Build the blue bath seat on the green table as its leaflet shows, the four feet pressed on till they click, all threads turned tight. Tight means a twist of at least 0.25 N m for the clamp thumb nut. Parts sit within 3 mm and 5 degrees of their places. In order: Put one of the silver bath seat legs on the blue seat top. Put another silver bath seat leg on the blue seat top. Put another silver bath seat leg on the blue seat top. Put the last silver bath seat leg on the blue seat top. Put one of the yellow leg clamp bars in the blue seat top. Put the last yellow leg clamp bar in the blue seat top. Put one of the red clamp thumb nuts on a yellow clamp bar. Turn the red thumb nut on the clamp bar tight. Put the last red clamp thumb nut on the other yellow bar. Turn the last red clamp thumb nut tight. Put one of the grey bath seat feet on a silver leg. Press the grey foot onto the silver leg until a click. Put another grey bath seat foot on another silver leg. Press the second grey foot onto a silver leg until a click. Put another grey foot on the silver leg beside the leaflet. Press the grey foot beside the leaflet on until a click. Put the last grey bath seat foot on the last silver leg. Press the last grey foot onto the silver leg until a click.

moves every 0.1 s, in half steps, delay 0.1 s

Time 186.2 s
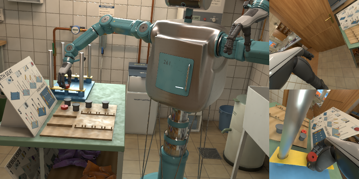C519 R407632626512599495460500408030t515524624i521570626m504569625e462542670 L590534469500600500581501559096t515512623i521394624m504394625e658540484

R507498499503410527500t499499500i500501500m500502500
R506500500500392530500t499498500i500501500m500502500
R504502502496388528500t499498500i500502500m500502500
R503502506489386526500t499498500m500502500
R501502507483388526500t500498500
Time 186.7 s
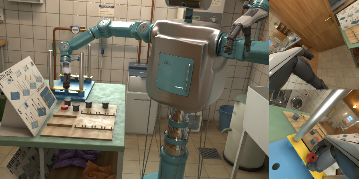C519 R407631627489599492552499415037t514521625i521573626m503572625e458552663 L590534469500600500581501559096t515512623i521394624m504394625e658540484

R501504510473392527500t501499500e474542445
R500504508465402524500
R498500504474438516500
hold
R501502501499496501500
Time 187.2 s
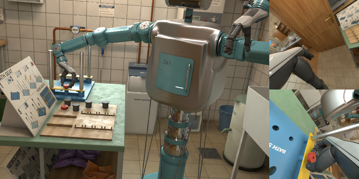C519 R407631627486592463594500465038t515520625i521574626m503573625e454560652 L590534469500600500581501559096t515512623i521394624m504394625e658540484

hold
hold
R499500499503504500500t500504500i500495500m501497500
R500500500503506500500t500506500i500493500m501495500
R500500500501508499500t500506499i500493499
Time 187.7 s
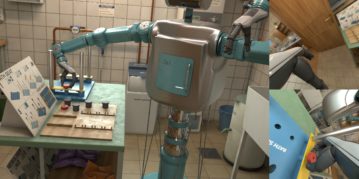C519 R407632627486592464593500464035t515522625i521572626m504571625e454559653 L590534469500600500581501559096t515512623i521394624m504394625e658540484

R500500500506516497500t501502499i500496499m499500500
R499498496523548487500t501508498i499494498m500499499
R499496493535582476500t502514497i499490497m500497498
R499496490531602472500t502517496i499487497m501494498
R498498491519610474500
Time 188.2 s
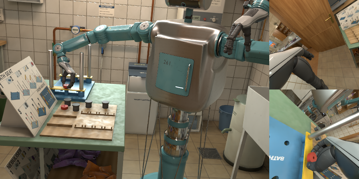C519 R408632627487598487570500429031t514524624i522570626m504570625e457553660 L590534469500600500581501559096t515512623i521394624m504394625e658540484

R497498494511614476500
R496498498505614473500m500496499
R494498500498614469500
R493498501494604467500
R496498501494566479500
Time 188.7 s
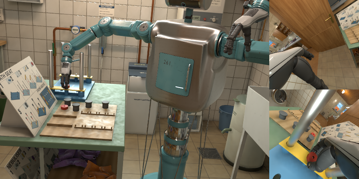C519 R407632626507600498476500403030t514524624i522569626m504569624e462543669 L590534469500600500581501559096t515512623i521394624m504394625e658540484

R499498501498526491500
hold
Rt504515497
R499498501499498501500t503512498i499490498m500497500
R500498500500494503500t501504499i500497499m500499500
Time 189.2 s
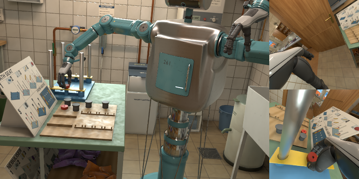C519 R407632626513599494457500410030t514524624i522570626m504569624e462542670 L590534469500600500581501559096t515512623i521394624m504394625e658540484

R500498500503484506500t499500500i500501500m500501500
R501498499504452516500t499499500i500501500m500501500
R504500499505422523500t499498500i500501500m500502500
R507500499502406526500t499498500i500501500m500502500
R504500502499402525500
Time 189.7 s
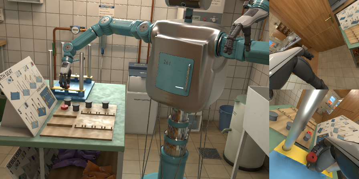C519 R407631627501600500497500400035t514522624i522572626m504571625e460546667 L590534469499600500581501559096t515512623i521394624m504394625e658540484

R503502503493400522500i500501500
R503502506489402521500t500499500i500502500
R504504507482406525500t501499500
R502502509473416527500i499501499
R501502504479446519500i499500499m500501500
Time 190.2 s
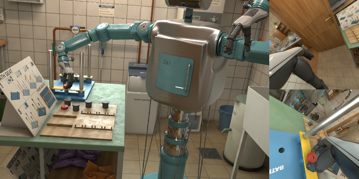C519 R408632627483596478579500439038t514520624i522574626m504572625e456555659 L590534469500600500581501559096t515512623i521394624m504394625e658540484

Rt501500500
Ri500499500
R500500500500500500500
hold
hold
hold
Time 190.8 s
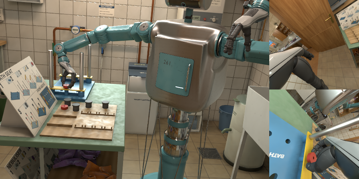C519 R408632627483595473585500447038t515520624i521573625m504573625e456556658 L590534469500600500581501559096t515512623i521394624m504394625e658540484

hold
R499498499501500499500
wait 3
Rt500505500i500495500m500496500
hold
Rt500505500i500495500m500496500
